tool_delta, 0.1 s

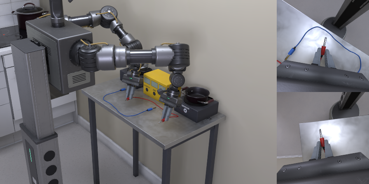R 138 995 1668, -27 92 -27, -71 0 71, 12. L -51 995 1904, -21 92 -33, -84 0 54, 14. Base. Camera 1063, 0 45 89, 100 0 0

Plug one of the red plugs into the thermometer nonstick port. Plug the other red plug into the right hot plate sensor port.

R494500491514501467488 L493501490514501467487 B500500500
